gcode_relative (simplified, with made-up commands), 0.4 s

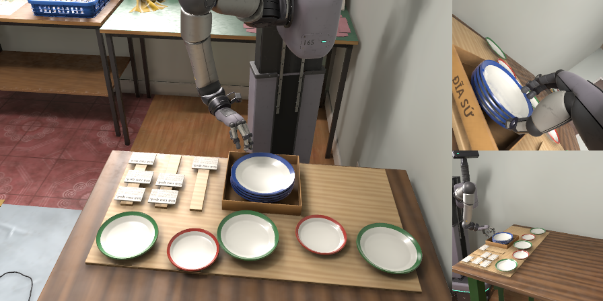R 337 -254 88, 48 18 -86, 80 29 52, 45, tips 13 11 105, 20 68 106, 5 68 105, -8 34 55. Base. Camera 1228 -450 796, -77 13 -62, 16 99 1

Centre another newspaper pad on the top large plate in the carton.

G91 G1 X-6.1 Y-26.8 Z-3.9 A-2.9 B9.6 C-11.5 S59.9
